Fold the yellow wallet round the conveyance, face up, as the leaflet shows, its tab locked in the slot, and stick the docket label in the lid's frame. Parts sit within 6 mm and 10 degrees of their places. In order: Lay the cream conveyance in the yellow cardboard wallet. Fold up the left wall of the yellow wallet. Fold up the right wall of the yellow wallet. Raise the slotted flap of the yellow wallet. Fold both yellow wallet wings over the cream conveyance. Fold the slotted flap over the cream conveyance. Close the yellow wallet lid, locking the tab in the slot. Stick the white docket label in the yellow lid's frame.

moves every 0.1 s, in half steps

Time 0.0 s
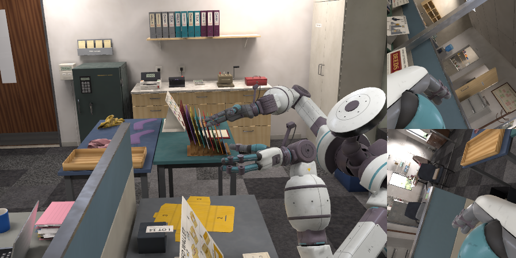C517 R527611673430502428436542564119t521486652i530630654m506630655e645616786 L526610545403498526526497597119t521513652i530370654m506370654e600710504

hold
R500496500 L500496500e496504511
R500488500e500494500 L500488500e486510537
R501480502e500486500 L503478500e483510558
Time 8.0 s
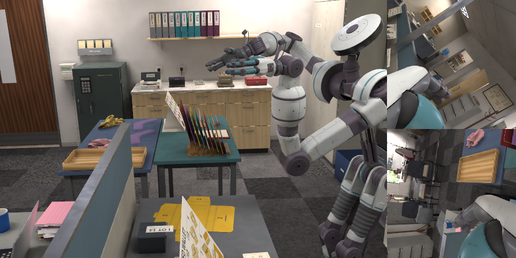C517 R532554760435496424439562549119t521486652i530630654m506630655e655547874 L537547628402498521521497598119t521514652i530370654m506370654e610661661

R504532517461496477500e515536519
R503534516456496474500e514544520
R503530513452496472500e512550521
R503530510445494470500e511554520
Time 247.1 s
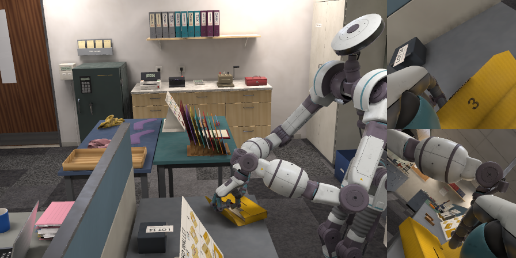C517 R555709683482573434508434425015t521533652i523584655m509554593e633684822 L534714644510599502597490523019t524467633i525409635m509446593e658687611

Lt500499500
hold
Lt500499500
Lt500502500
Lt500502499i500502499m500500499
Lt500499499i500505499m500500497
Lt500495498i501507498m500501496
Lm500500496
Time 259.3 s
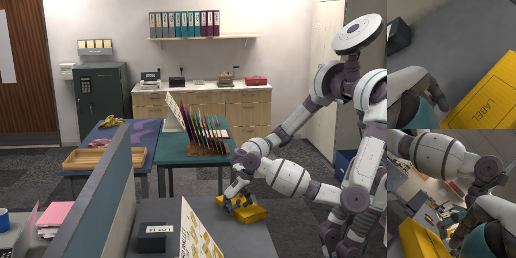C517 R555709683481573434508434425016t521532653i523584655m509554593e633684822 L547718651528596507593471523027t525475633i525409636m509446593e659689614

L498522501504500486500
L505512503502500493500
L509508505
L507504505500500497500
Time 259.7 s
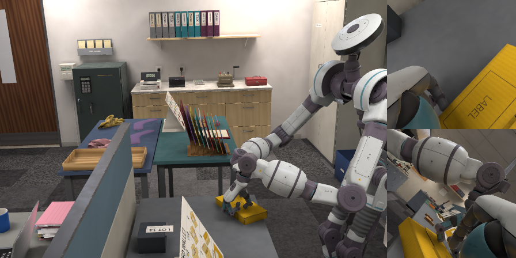C517 R555709683482573434508434425016t521532653i523584655m509554593e633684822 L549720652535593509591464522027t525475633i524409636m509446593e658689615

L505504503
L504506505i500501499
L503506503
Li501503499
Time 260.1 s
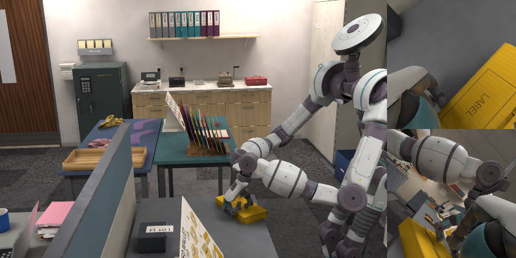C517 R555709683482573434508434425016t521532653i523584655m509554593e633684822 L550720652535593509590464523029t525475633i524405635m509446593e658689615

Li501504499
Li501505499
Li501506499
L494502499
R500528500 L489496496i501507500
R499522498 L487482493
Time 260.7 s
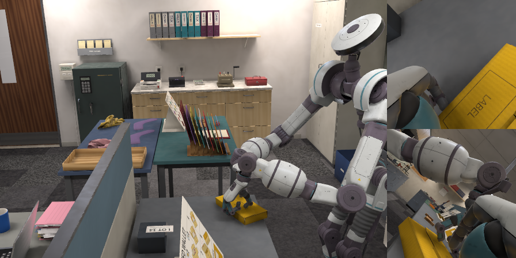C517 R555709683482573434508434425016t521532653i523584655m509554593e633684822 L549720652536593509590463523027t525475633i525409635m509446593e657688615

R499512498 L488466494
R498498501 L493450498499500506500i500502499
R498482504 L500442500496500511500i500498500
R496466511t501476500 L507436505494500518500i499497500
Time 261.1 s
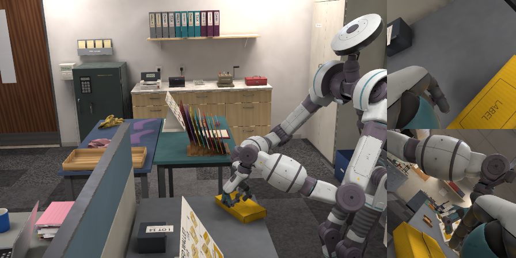C517 R554705683482573434508434425037t522512655i523584655m509554593e632683823 L548708651530595507592469523026t525475633i525411635m509446593e655687613

R494452515t500486499e484476521 L512436508495500522500i500497501
R493446516t499507500e480472524 L513450507495500519500i500498500
R493452513t499524500 L511466504496502514500i500499500
R498476507t500526499 L506488501
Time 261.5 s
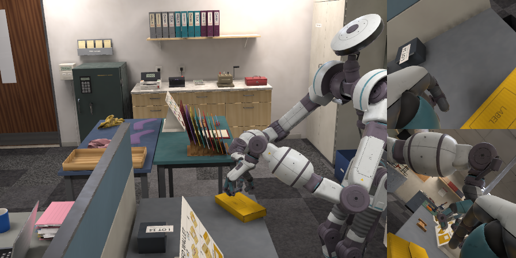C517 R553695686482573434507434425035t521513655i523584655m509554593e629678828 L549698652518598504596482524027t525475633i525409635m509446593e659687611

Rt500519499 L500498500
R500504500
Rt500504500
hold
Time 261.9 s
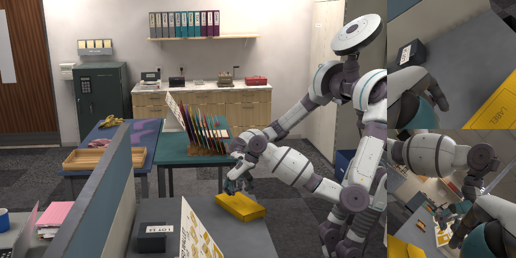C517 R553693687482573434508434425016t522532654i523584655m509554593e628677828 L549697652517598504596482523027t525475633i525409635m509446593e658687610

hold
R503506500 L504504499
L506504501
hold
hold
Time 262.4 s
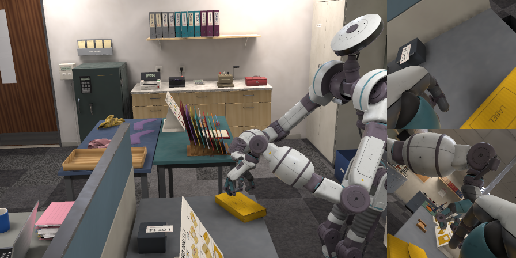C517 R553694687482573434507434425016t522532654i523584655m509554593e629677828 L550698652517598504596482523027t525475633i525409635m509446593e659687610

hold
L502502499t500501502i500497504m500500502
Lt500508512i500488514m499498518
Lt501522519i502474519m497477545
Lt500531517i503472514m497440556
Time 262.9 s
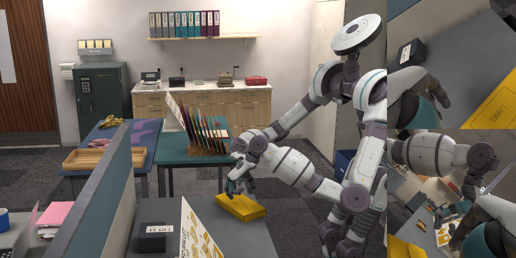C517 R553694687482573434507434425016t522532654i523584655m509554593e629677828 L550698652517598504596482523058t525490650i525387653m507436627e659687610

Lt498528507i505479505m498430540
Lt497516500m500446515
Lt497508498i502495498m501478500
Li501496499m500492500
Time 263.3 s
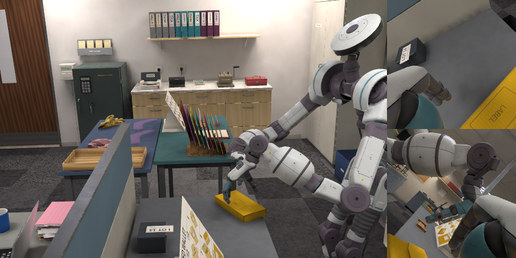C517 R553694687482573434507434425016t522532654i523584655m509554593e629677828 L550698652517598504596482523118t522512652i529375655m506372654e659687610

R500502500 Lm500497500
hold
Lt500496501i500499500m500501500
R500498516500506497500 L486494489499500506500t500492501i500504500m500504500
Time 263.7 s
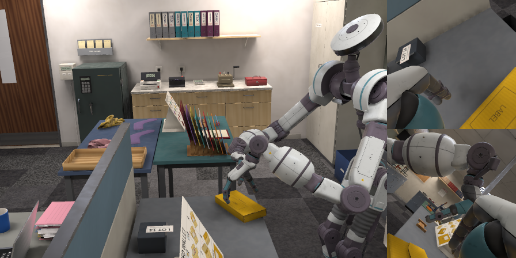C517 R553694687482573434507434425016t522532654i523584655m509554593e629677828 L550698652517598504596483523119t521511653i530372654m506370655e659687610

R501494536499514496500 L465484472499502514500t500489501i500508501m500508500
R501490558499524493500 L445472457498506523500t500489500i500510500m500510500
R501488571498530491500e539460577 L434470448497506528500t500490500i500510500m500511500e502482470
R500488580498534491500e538446585 L428468440495506532500t500490500i500510500m500510500
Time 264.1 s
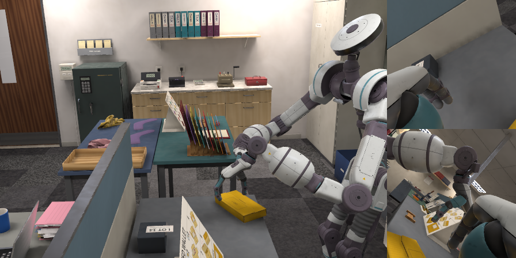C517 R552692700474574438489434426016t522532654i523584655m509554593e635672840 L536692642500600501598499520093t522497653i530385655m506383655e658684606

R502490581497534490500e534434586 L423472437495508532500t500489500i500510500m500511500
R501492574498532491500e525430578 L426478441497508531500t500489500i500510500m500511500
R500492564498528491500e533454556 L432482445497506528500t500488500i500511500m500511500
R501492558497526493500 L437486448497506528500t500490500i500511500m500511500
